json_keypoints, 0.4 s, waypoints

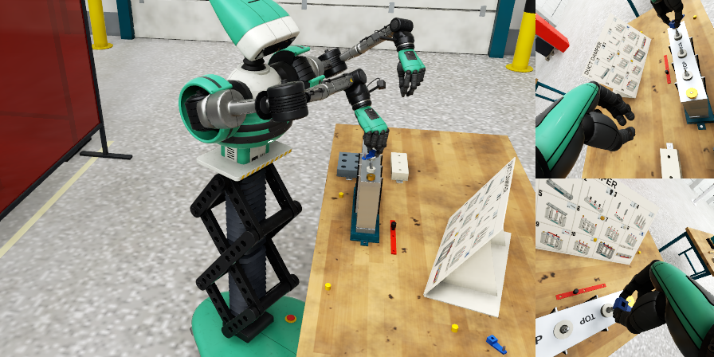R 390 117 272, -1 -1 -100, 96 -28 0, 7, tips 15 30 124, 16 59 125, 6 45 63, -10 43 56, -22 42 51. L 314 430 356, -1 0 -100, -82 57 0, 8, tips 15 -36 124, 24 -58 125, 6 -58 126, -10 -40 66, -22 -39 59. Base. Camera 1108 -1242 1012, -56 67 -49, 77 64 0
{"right": {"points": [391.4, 117.6, 392.4, 377.8, 120.5, 272.4, 403.2, 112.9, 272.3], "thumb": [15.2, 30.4, 124.1], "index": [15.7, 58.7, 125.3], "middle": [6.5, 45.0, 62.9], "ring": [-10.4, 43.4, 55.6], "little": [-22.0, 41.8, 50.6]}, "left": {"points": [315.2, 430.3, 476.1, 303.0, 437.7, 356.1, 325.6, 421.8, 356.0], "thumb": [14.8, -35.6, 124.3], "index": [24.1, -58.1, 125.5], "middle": [5.9, -58.3, 125.6], "ring": [-10.0, -40.2, 66.1], "little": [-21.6, -39.4, 59.3]}, "base": [0.0, 0.0, 0.000]}

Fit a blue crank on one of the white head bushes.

{"right": {"points": [388.7, 115.4, 385.6, 379.2, 118.4, 265.6, 398.4, 112.8, 265.6], "thumb": [16.0, 38.8, 121.5], "index": [17.6, 50.3, 122.5], "middle": [6.4, 45.1, 62.8], "ring": [-10.6, 43.7, 55.3], "little": [-21.6, 41.7, 50.6]}, "left": {"points": [315.3, 429.9, 476.2, 303.1, 437.4, 356.2, 325.8, 421.4, 356.1], "thumb": [15.2, -36.1, 124.3], "index": [24.0, -58.3, 125.6], "middle": [6.3, -58.9, 125.5], "ring": [-10.0, -40.1, 66.3], "little": [-21.3, -39.2, 59.7]}, "base": [0.0, 0.1, -0.001]}
